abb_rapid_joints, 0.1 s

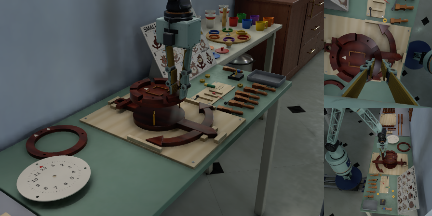R joints 3 26 118 2 36 -94, 659 -22 142, -2 2 -100, -100 0 2, 25. Torso joints 38. Base. Camera 34 898 657, 53 -71 -46, -80 -60 -1
MoveAbsJ [2.6,26.3,118.4,2.0,36.4,-94.3], vmax, fine, tool0;
g_MoveTo 25.3;
Set_torso [38.5];
Set_base [0.0,0.0,0.0];

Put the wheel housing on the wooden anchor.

MoveAbsJ [3.0,27.0,119.0,-0.4,33.8,-92.6], vmax, fine, tool0;
g_MoveTo 0.2;
Set_base [0.0,-0.1,0.0];
